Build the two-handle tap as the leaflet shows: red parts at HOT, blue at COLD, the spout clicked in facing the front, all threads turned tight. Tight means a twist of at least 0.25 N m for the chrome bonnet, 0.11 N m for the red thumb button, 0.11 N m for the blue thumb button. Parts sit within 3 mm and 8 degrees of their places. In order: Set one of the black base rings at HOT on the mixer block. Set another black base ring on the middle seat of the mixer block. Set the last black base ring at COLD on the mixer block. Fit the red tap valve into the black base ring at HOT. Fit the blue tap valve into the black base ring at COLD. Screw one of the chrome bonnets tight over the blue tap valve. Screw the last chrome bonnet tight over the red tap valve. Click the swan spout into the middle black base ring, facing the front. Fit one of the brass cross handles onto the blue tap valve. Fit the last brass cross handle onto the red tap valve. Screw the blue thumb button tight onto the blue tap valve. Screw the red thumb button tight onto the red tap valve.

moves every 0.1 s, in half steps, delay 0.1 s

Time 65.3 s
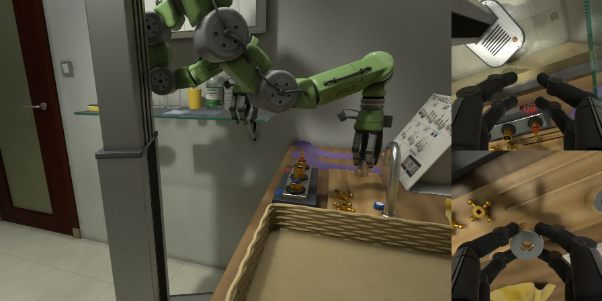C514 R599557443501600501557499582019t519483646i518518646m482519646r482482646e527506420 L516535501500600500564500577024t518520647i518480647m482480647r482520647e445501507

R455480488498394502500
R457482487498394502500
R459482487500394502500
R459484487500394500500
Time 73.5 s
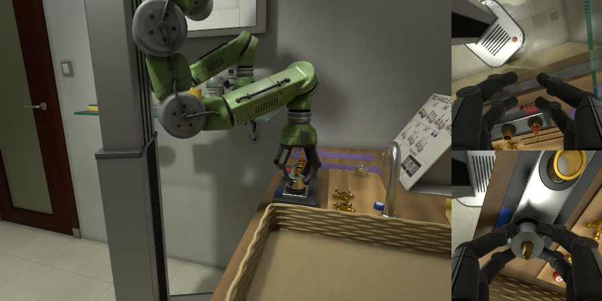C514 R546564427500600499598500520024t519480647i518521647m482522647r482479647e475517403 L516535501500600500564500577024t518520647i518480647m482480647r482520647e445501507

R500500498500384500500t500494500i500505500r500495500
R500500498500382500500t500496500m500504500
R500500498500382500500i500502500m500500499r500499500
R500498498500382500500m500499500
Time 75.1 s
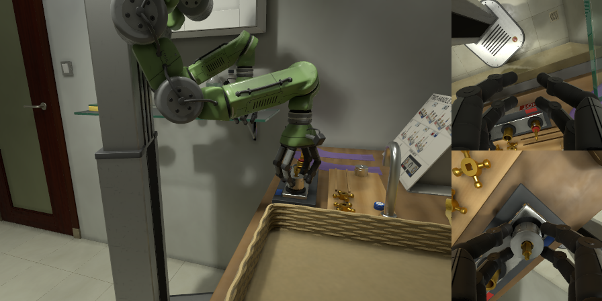C514 R547564427499600500413500451035t519475647i518526647m482526647r482474647e474509403 L516535501500600500564500577024t518520647i518480647m482480647r482520647e445501507

R500500498500382498500
R500500500500386498500
R500500500500402500500
R498500500500424500500
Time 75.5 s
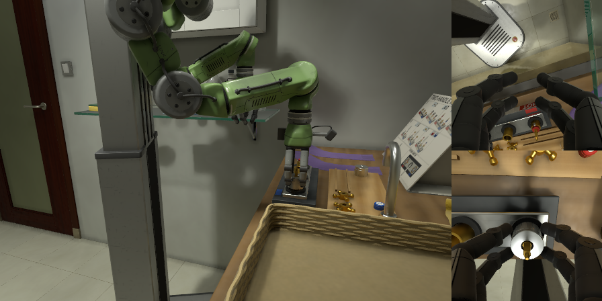C514 R546564427500600500479500402035t519475647i518526647m482526647r482474647e474506403 L516535501500600500564500577024t518520647i518480647m482480647r482520647e445501507

R500500500500456500500
R500498500
hold
hold
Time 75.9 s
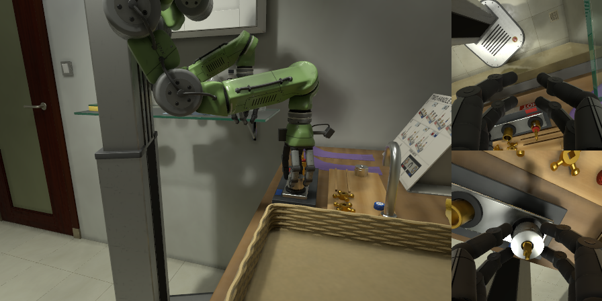C514 R546564427500600500506500400035t519475647i518526647m482526647r482474647e474505403 L516535501500600500564500577024t518520647i518480647m482480647r482520647e445501507

hold
hold
R500500500
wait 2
R500500500t500506500i500494500m500494500r500506500
Rt500511500i500488500m500489500r500511500
Rt500511500m500488500r500512500
R500500500t500502499i500495498m500495498r500504498
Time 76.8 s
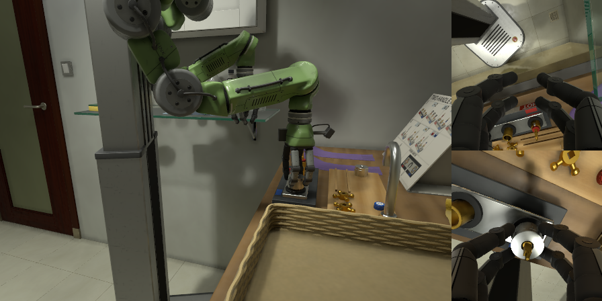C514 R547564427500600500506500400025t519480647i518521647m482522647r482479647e474505403 L516535501500600500564500577024t518520647i518480647m482480647r482520647e445501507

Rt500505496i500489494m500488494r500510495
Rt500511494i500481491m500481491r500517492
R500498500500514500500
R500498500500542500500i500483493
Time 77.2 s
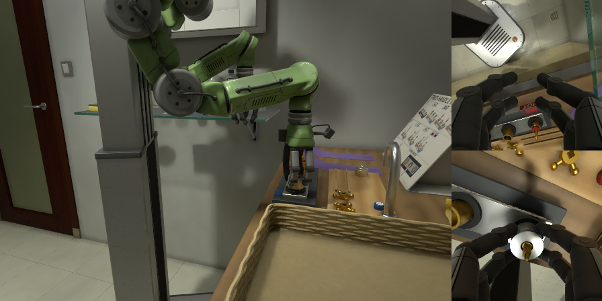C514 R547564427499600500506500400020t519482646i518518646m482519646r482481646e474505403 L516535501500600500564500577024t518520647i518480647m482480647r482520647e445501507

R500498502500572500500i500484494
R500498502500596500500
R500498500500610500500
R500498500500614500500
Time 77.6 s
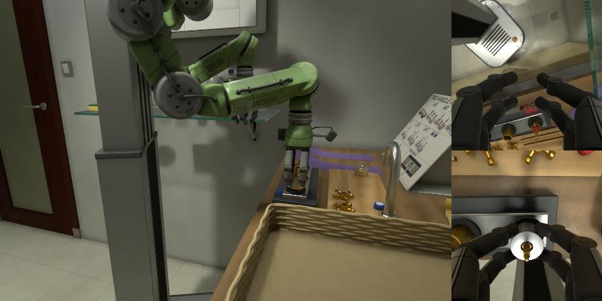C514 R547564427499600500459500409019t519483645i518518646m482519646r482482646e474507403 L516535501500600500564500577024t518520647i518480647m482480647r482520647e445501507

R500498502500614498500
R500498502500614500500
R500498502500614500500
R500498502500616500500
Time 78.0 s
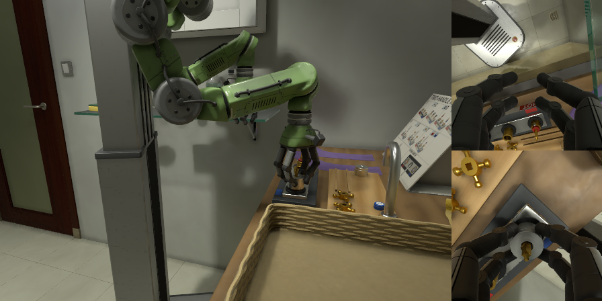C514 R546564427500600501405500470019t519483645i518518646m482519646r482482646e474510403 L516535501500600500564500577024t518520647i518480647m482480647r482520647e445501507

R500498502500616500500
R500498502500614500500
R500498502500614500500
R500498502500614500500
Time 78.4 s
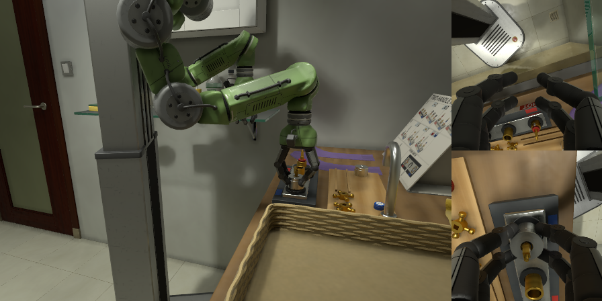C514 R546564427501600500414500551019t519483645i518518646m482518646r482482646e474512403 L516535501500600500564500577024t518520647i518480647m482480647r482520647e445501507

R502498502500614500500
R502498502500614500500
R502498502500616500500
R502498502500614500500
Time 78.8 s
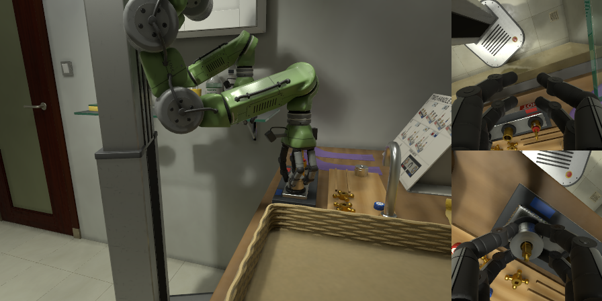C514 R546564427501600500481500598019t519482645i518518646m482518646r482482646e474514403 L516535501500600500564500577024t518520647i518480647m482480647r482520647e445501507

R502498500500614500500
R500498500500614500500t499510496m501484494
R500498500500616500500
R500498500500614500500
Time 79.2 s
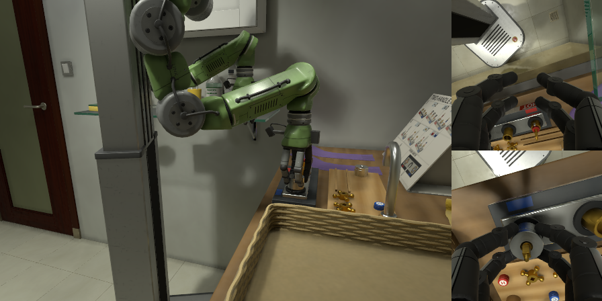C514 R546564427500600499561500579019t519482645i518518646m482518646r482481646e475516403 L516535501500600500564500577024t518520647i518480647m482480647r482520647e445501507

R500498500500614500500
R500498500500614500500
R500498500500606500500
R500498500500588500500
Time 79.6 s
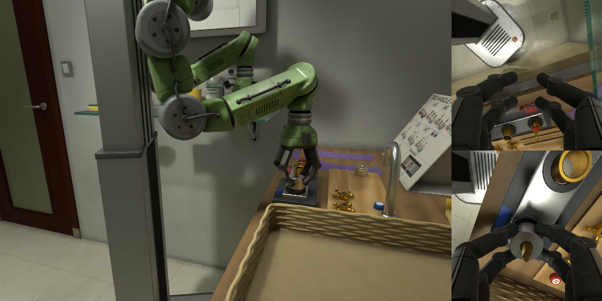C514 R546564427500600500600500508019t519482645i518518646m482518646r482481646e476518403 L516535501500600500564500577024t518520647i518480647m482480647r482520647e445501507

R500498500500558498500
R500498500500526500500
hold
hold
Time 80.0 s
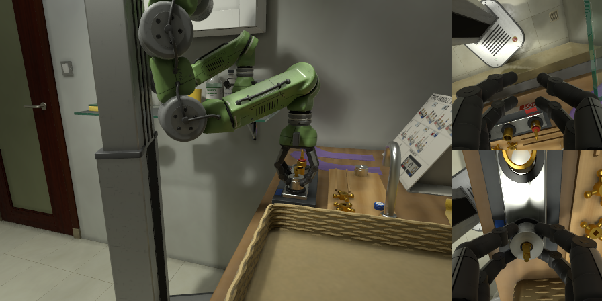C514 R547564427500600500593500463019t519482645i518518646m482518646r482481646e476518404 L516535501500600500564500577024t518520647i518480647m482480647r482520647e445501507

R500498500500494498500t499508497i501488495m501488495r501513495
R500498500500486498500t500503499i500496499m500496499r500504499
R500498500500464500500t500499500i500501500m500501500r500499500
R500498500500440500500t500499500i500501500m500501500
